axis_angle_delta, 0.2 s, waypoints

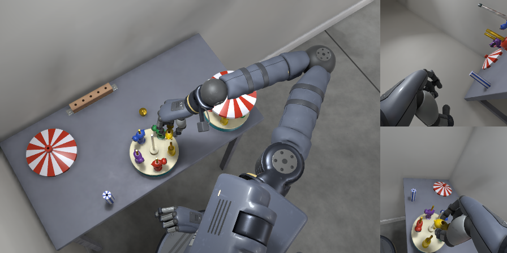R 383 -162 1041, -10 25 -96, 84 54 5, 10, tips 16 28 124, 16 62 126, 7 45 62, -10 43 56, -22 42 51. L 240 44 931, 51 61 -60, -63 -21 -75, 25, tips 16 -19 107, 17 -75 107, 6 -43 74, -10 -40 66, -21 -39 59. Base. Camera 104 154 2216, 19 -30 -94, -77 -63 4

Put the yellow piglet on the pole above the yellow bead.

right position: -0.3 -0.2 -3.9; rotation: 0.07 0.00 1.00 1.0; gripper: 0.0; thumb: 0.1 1.6 -0.4; index: 0.2 -1.5 -0.5; middle: 0.0 0.0 0.0; ring: 0.0 -0.1 0.0; little: 0.1 0.0 0.1
left position: 0.0 0.0 0.0; gripper: 2.5; thumb: 0.0 -0.1 0.0; index: 0.0 0.0 0.0; middle: 0.0 0.0 -0.1; ring: 0.0 0.0 0.0; little: 0.0 0.0 0.0
base: 0.0 0.0 0.0
